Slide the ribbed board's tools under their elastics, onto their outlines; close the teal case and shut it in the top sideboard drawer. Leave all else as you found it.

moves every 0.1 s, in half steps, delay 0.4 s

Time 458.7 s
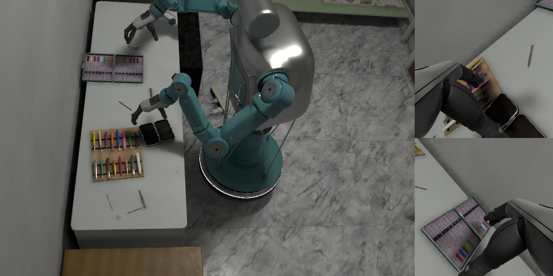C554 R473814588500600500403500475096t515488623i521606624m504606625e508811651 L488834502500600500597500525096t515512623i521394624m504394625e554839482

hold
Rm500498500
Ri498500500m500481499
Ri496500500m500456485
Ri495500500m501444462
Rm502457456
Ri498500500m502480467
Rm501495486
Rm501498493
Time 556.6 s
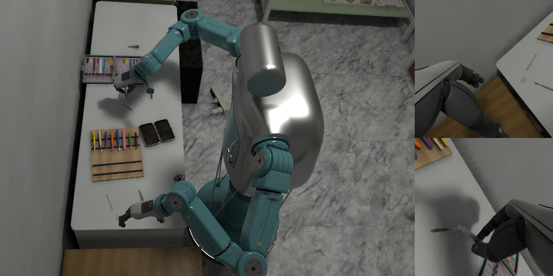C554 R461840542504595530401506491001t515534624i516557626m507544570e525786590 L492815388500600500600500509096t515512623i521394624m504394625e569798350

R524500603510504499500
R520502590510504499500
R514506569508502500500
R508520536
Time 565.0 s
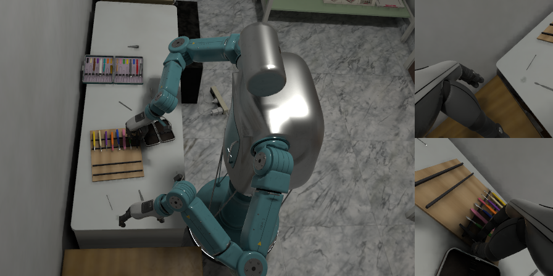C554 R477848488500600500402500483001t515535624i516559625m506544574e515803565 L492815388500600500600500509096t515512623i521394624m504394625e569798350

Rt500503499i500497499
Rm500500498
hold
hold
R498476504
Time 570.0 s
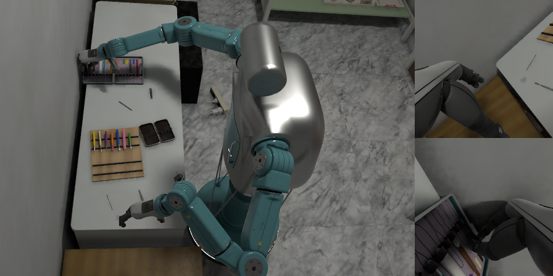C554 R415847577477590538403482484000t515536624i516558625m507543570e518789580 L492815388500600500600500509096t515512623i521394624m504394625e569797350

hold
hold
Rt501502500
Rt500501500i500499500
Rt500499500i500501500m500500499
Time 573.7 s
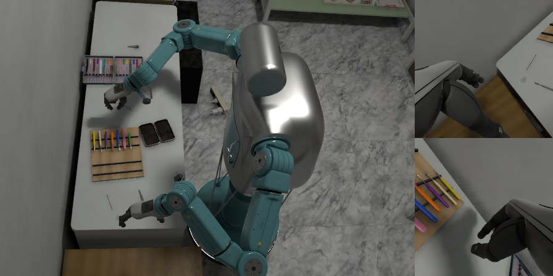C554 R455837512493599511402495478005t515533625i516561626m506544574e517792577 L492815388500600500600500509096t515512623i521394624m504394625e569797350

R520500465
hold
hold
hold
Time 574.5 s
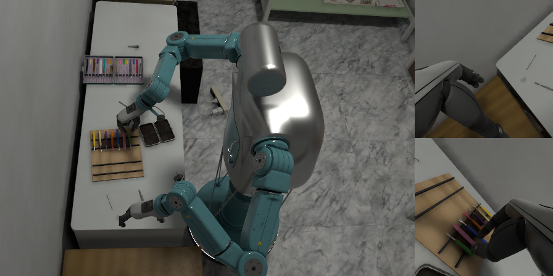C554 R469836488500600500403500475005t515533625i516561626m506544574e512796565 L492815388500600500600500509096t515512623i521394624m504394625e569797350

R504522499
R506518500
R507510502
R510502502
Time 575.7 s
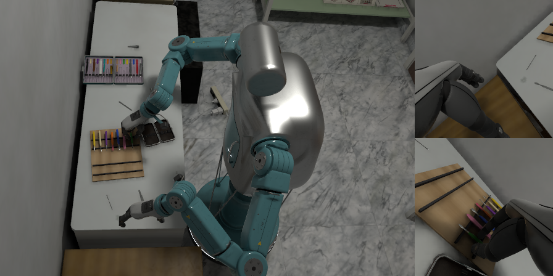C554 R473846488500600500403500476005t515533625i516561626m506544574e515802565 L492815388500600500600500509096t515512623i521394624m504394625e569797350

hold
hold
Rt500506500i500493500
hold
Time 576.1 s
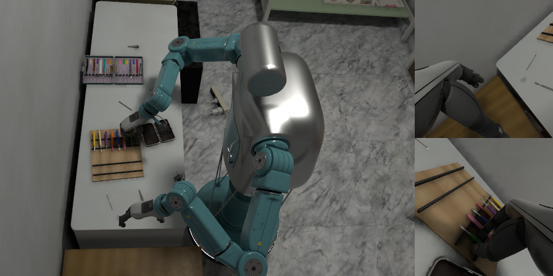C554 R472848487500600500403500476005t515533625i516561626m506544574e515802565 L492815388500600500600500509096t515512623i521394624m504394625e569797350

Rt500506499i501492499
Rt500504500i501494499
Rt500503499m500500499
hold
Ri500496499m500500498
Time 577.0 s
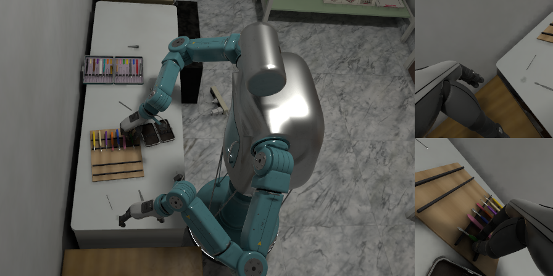C554 R472848487500600500403500476000t515536625i516555627m506544573e515802565 L492815388500600500600500509096t515512623i521394624m504394625e569797350

R491460538503504500500e497470530
R487478563507504499500
R483492588508506500500
R481498601510506502500
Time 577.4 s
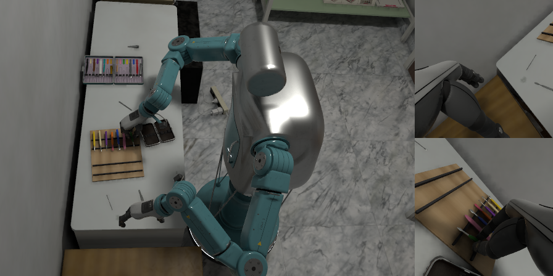C554 R472844488500600500403500476000t515536625i516555627m506544572e515802565 L492815388500600500600500509096t515512623i521394624m504394625e569797350

R481500607511506501500
R478500607511508501500
R478500607511508501500e537468555
R481500607511506501500e537466553
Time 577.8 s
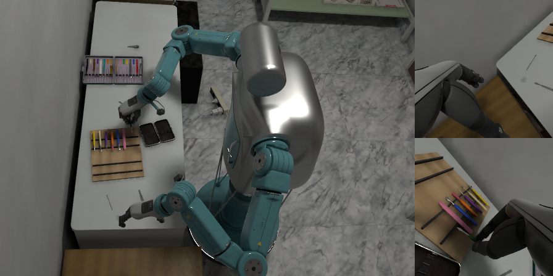C554 R469840503499600505402500480000t515536625i516555627m506544572e516796574 L492815388500600500600500509096t515512623i521394624m504394625e569797350

R481500607510508502500
R481502607510508502500
R480500608511506501500
R478498607511506501500
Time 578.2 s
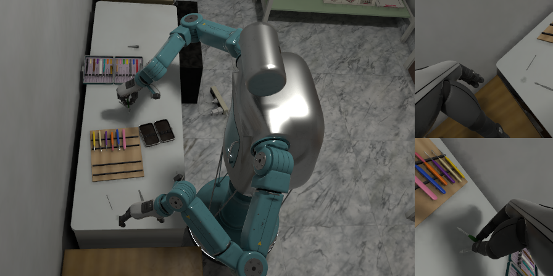C554 R464840527499599513401501485000t515536625i516555627m506544572e524791587 L492815388500600500600500509096t515512623i521394624m504394625e569797350

R480500605510508502500
R481502607511508503500
R481500607513508502500
R480500602511506501500e519480515
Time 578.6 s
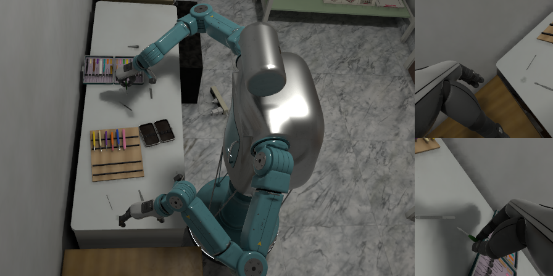C554 R460840551499598521401501490000t515536625i516555627m506544572e533785596 L492815388500600500600500509096t515512623i521394624m504394625e569797350

R484504583508506500500
R490510560507504502500
R494524529504502502500
R498536504
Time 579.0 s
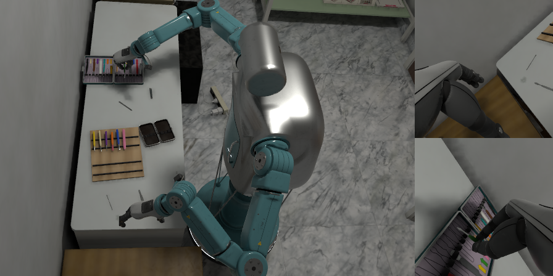C554 R455840574499596529400501496000t515536625i516555627m506544572e539781601 L492815388500600500600500509096t515512623i521394624m504394625e569797350

R500534494
R500524494
R500512497
hold
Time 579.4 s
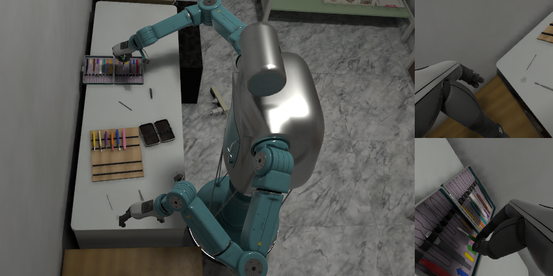C554 R453843585500595532400500498000t515536625i516555627m506544572e541780602 L492815388500600500600500509096t515512623i521394624m504394625e569797350

R500500500
hold
hold
R500498500500496500500
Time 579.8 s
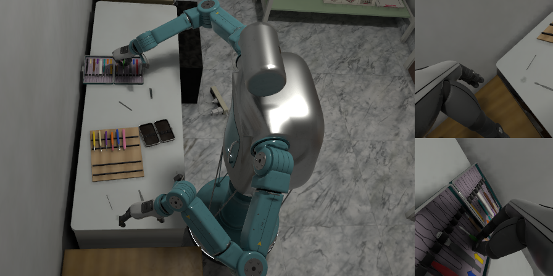C554 R453848584500595532400500498000t515536625i516555627m506544572e540782601 L492815388500600500600500509096t515512623i521394624m504394625e569797350

R500498497500492500500
R500498494
R502500490
R501502486
R502502485
R502500485
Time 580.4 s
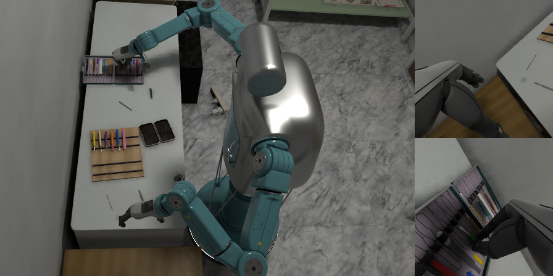C554 R453848583498595532400500495000t515536625i516555627m506544572e540782602 L492815388500600500600500509096t515512623i521394624m504394625e569797350

R501500486
R500500492
hold
hold
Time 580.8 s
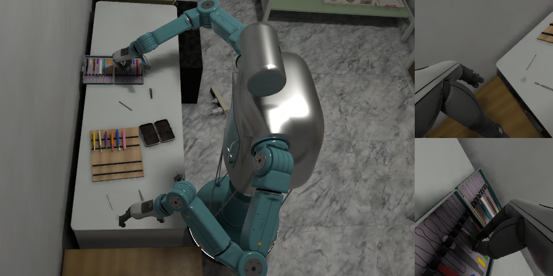C554 R453848581498595533400500495000t515536625i516555627m506544572e540783601 L492815388500600500600500509096t515512623i521394624m504394625e569797350

hold
Rt501502499i500498499
Rt499500500i500499500
Rt500499500i500501500
Rt500498500i500502500
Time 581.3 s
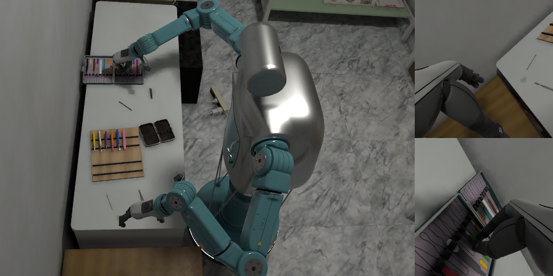C554 R453848579498595532400500495000t515536625i516555627m506544572e539783601 L492815388500600500600500509096t515512623i521394624m504394625e569797350

Rt500498500i499503500
Rt500497500i499503500
Rt500495500i499507500m500500501
Rt501498499i500505499
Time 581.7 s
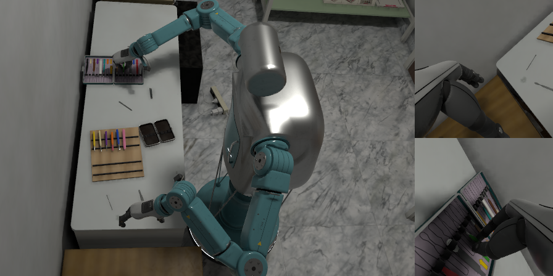C554 R453848579498595532400500495000t514535625i516556627m506544572e539783601 L492815388500600500600500509096t515512623i521394624m504394625e569797350

Ri500503499m500500502
hold
Rt500501500
hold
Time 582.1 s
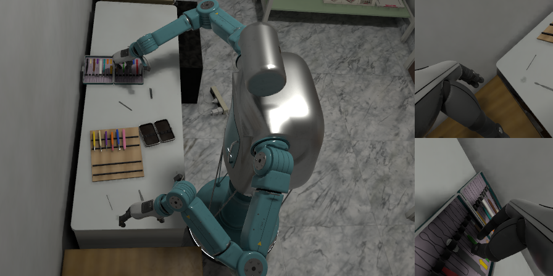C554 R453848579498595532400500495006t514531625i515560626m506544573e539783601 L492815388500600500600500509096t515512623i521394624m504394625e569797350

hold
R500468492t500499500
R502440479t500499500
R505446449494498500500
R509470421490496498500
R510488401489496497500e470504482
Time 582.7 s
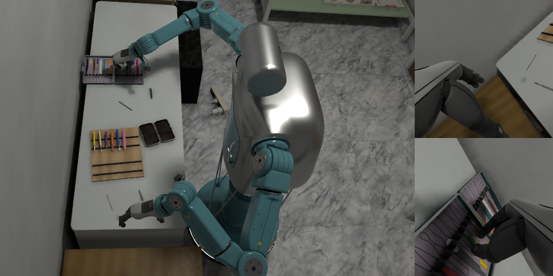C554 R453848579498595532400500495006t515532624i516562625m506544574e539783601 L492815388500600500600500509096t515512623i521394624m504394625e569797350

R510494393489496499500e463510474
R512498392489496499500
R513500393487496498500
R512498392487496498500
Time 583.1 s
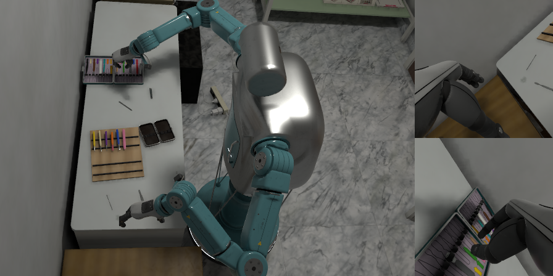C554 R455838569498596529400500493006t515531624i516562625m506544574e538781600 L492815388500600500600500509096t515512623i521394624m504394625e569797350

R512498392489496499500
R512500392489496499500
R510500393489496499500e457520447
R512498392489496497500
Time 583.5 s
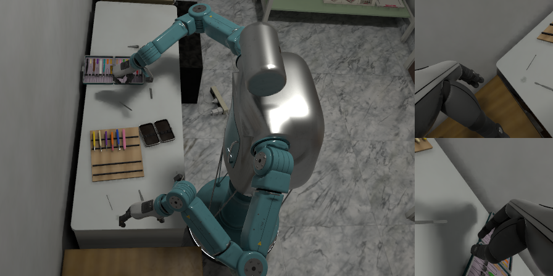C554 R457837545498598520400500490006t515531624i516562625m506544574e530785594 L492815388500600500600500509096t515512623i521394624m504394625e569797350

R512498392487496498500
R513500393489496499500
R512500397489496499500
R510498410490496498500e473510441
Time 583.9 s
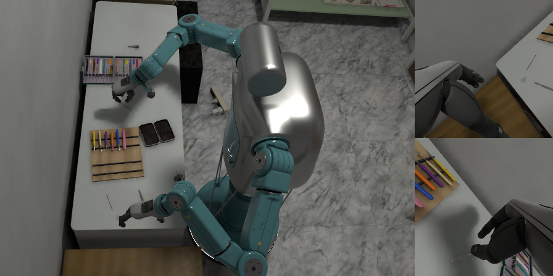C554 R460837521499599512401500487006t515531624i516562625m506544574e521790583 L492815388500600500600500509096t515512623i521394624m504394625e569797350

R507498428492496500500
R505500461
R502500487
hold
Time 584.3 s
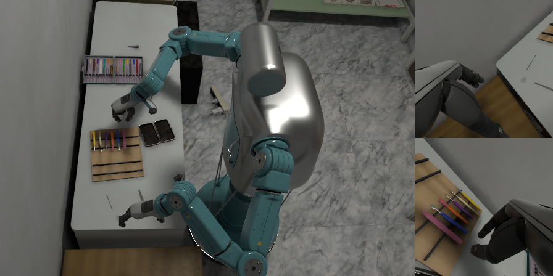C554 R463837500499600505401500485006t515531624i516562625m506544574e513795569 L492815388500600500600500509096t515512623i521394624m504394625e569797350

hold
R502518496
R505536490
R506540492
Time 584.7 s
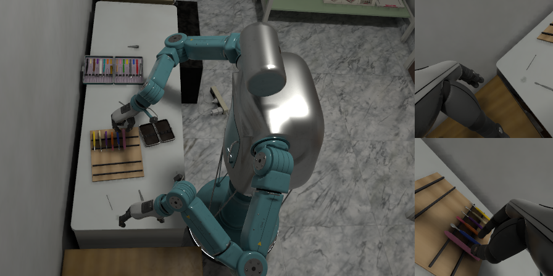C554 R464836488500600500401500483006t515531624i516562625m506544574e511796562 L492815388500600500600500509096t515512623i521394624m504394625e569797350

R505532493
R504524496
R504518499
R507510502
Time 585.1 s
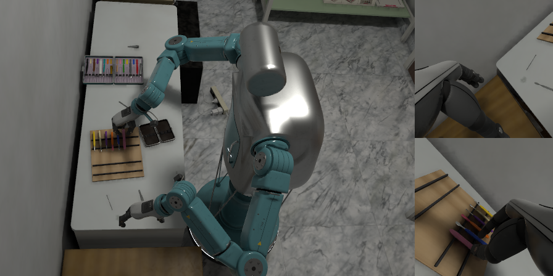C554 R465841486500600500402500483006t515531624i516562625m506544574e511798561 L492815388500600500600500509096t515512623i521394624m504394625e569797350

R510504502
R510500502
R506500500
R499502499
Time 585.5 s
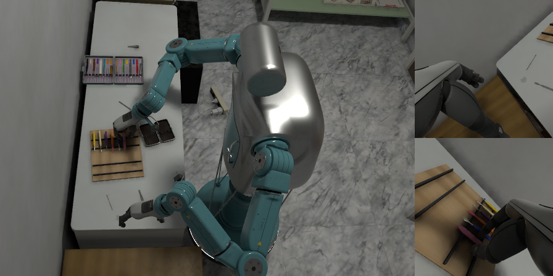C554 R466846486500600500402500483006t515531624i516562625m506544574e512801561 L492815388500600500600500509096t515512623i521394624m504394625e569797350

R493504498
R493506498
R496506498
hold
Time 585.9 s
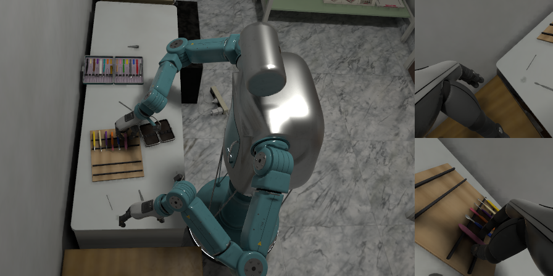C554 R468846486500600500402500483007t515531624i516562625m506544574e513802561 L492815388500600500600500509096t515512623i521394624m504394625e569797350

R500502500
hold
hold
hold
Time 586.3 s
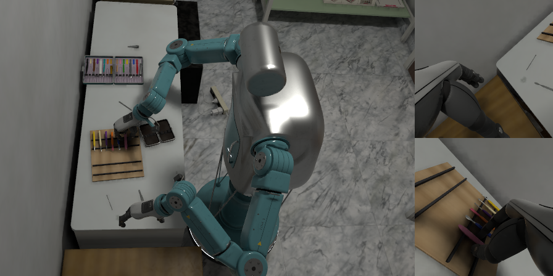C554 R466847486500600500402500483007t515531624i516562625m506544574e513802561 L492815388500600500600500509096t515512623i521394624m504394625e569797350

Rt500501500i500499500
R499500501t500505500i500495500
hold
Ri500495500
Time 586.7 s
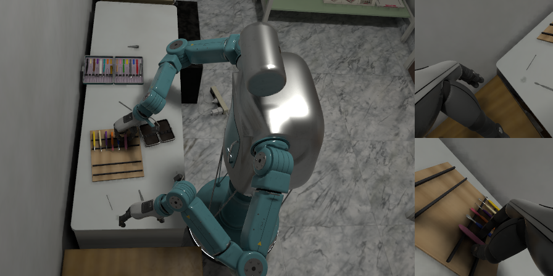C554 R466848486500600500402500483006t515531624i516562625m506544574e513802561 L492815388500600500600500509096t515512623i521394624m504394625e569797350

Rt500504500i501494500
Rt500501499i500497499m500500499
Rm500500498
Rt500501499
Ri500499499m500500498
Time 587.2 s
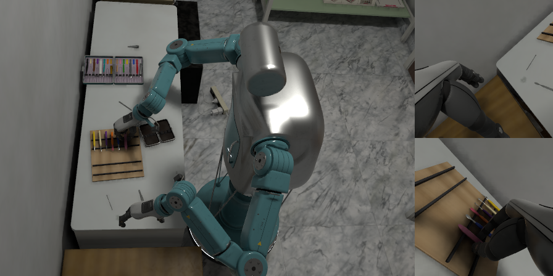C554 R466848486500600500402500483001t515535624i516558626m506544574e513802561 L492815388500600500600500509096t515512623i521394624m504394625e569797350

hold
hold
R501476504
R498454513e491474514
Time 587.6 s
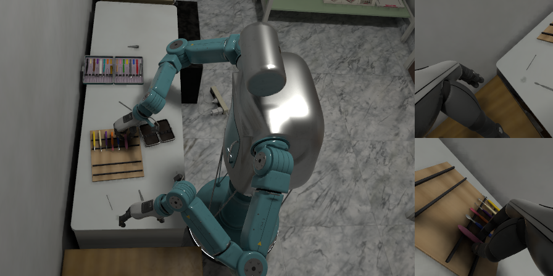C554 R466848486500600500402500483001t515534624i516557625m506544572e513802561 L492815388500600500600500509096t515512623i521394624m504394625e569797350

R493460536503500500500
R490478563508502500500
R486492586511502501500
R484498598513502502500
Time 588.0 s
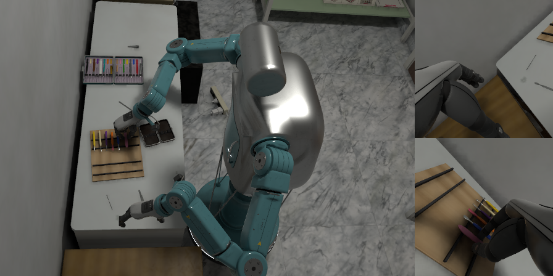C554 R466844487500600500402500483001t515534624i516557625m506544572e513801561 L492815388500600500600500509096t515512623i521394624m504394625e569797350

R484500604514502501500e528474564
R483500605514502501500e531470561
R483500605513502502500e534472558
R483500605513502502500
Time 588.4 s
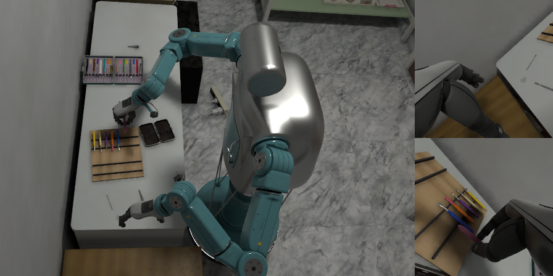C554 R464840499499600505401500484001t515534624i516557625m506544572e514796570 L492815388500600500600500509096t515512623i521394624m504394625e569797350

R483500605514502501500
R483500605514502501500
R483500605513502502500
R483500605513502502500
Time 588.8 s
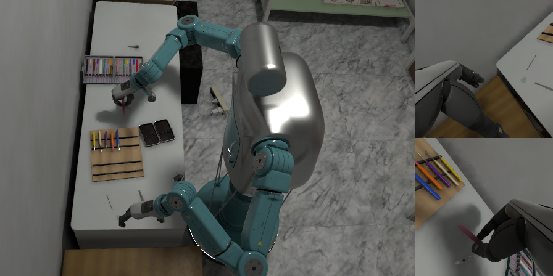C554 R460840525498599516401500485001t515534624i516557625m506544572e521790583 L492815388500600500600500509096t515512623i521394624m504394625e570797350

R483502605513500502500
R483502605514500503500
R483500605514502503500e527478524
R484500601513502502500e523478519
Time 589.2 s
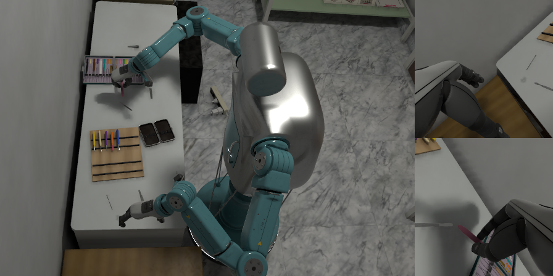C554 R456840548497597525401500487001t515534624i516557625m506544572e529786593 L492815388500600500600500509096t515512623i521394624m504394625e569797350

R486502589511502501500
R489506567510502502500
R494520535t501502500i500499500
R498532507503500500500
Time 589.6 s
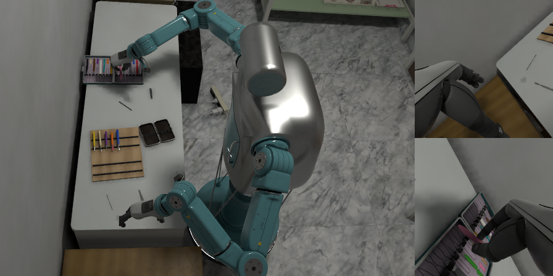C554 R451840571496594535401500487001t515534624i516557625m506544572e536782599 L492815388500600500600500509096t515512623i521394624m504394625e569797350

R500532497
R500524497
hold
R501504499
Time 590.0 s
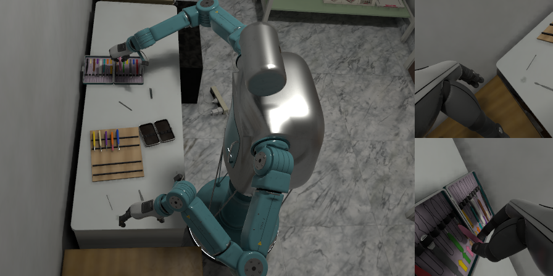C554 R449843583495592540401500488001t515534624i516557625m506544572e538781601 L492815388500600500600500509096t515512623i521394624m504394625e569797350

hold
hold
R500498500500496500500
R500498497500492500500
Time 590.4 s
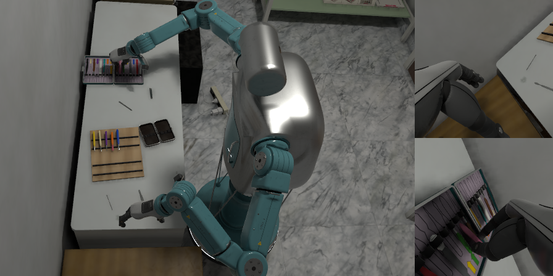C554 R449847583495591540401500488001t516535624i516557626m506544572e538783600 L492815388500600500600500509096t515512623i521394624m504394625e569797350

R502498496
R500500494
R500500492
R501500489
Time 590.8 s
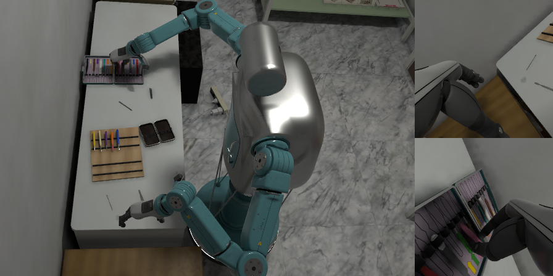C554 R449847583495591540401500486001t516535624i516557626m506544572e538783600 L492815388500600500600500509096t515512623i521394624m504394625e569797350

R501500489
R502502490
hold
R500500497
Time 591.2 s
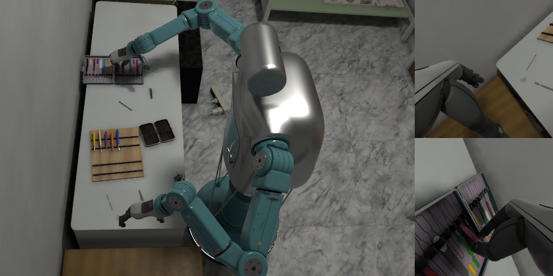C554 R450847581494591540401500485001t516535624i516557626m506544572e538782600 L492815388500600500600500509096t515512623i521394624m504394625e569797350

hold
hold
hold
hold
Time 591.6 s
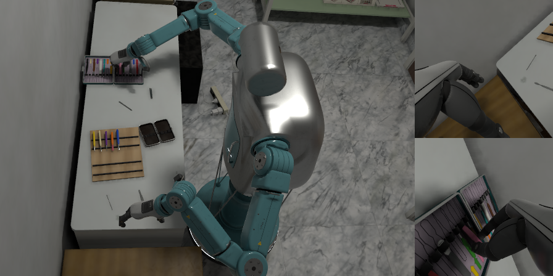C554 R450847580494591540401500485001t516535624i516557626m506544572e538783600 L492815388500600500600500509096t515512623i521394624m504394625e569797350

Ri500499500
Rt500501500i500499500
Rt500499500i500501500
Rt500498500i500502500
Rt500497500i500503500
Rt500496500i499504500
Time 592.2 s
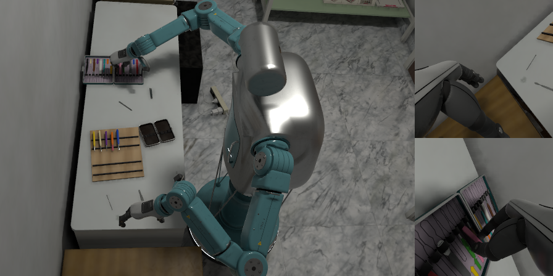C554 R450847580494591540401500485001t516535624i516558626m506544572e537783600 L492815388500600500600500509096t515512623i521394624m504394625e569797350

Rt500498500i499504500m500500501
Rm500500502
hold
Rm500500502
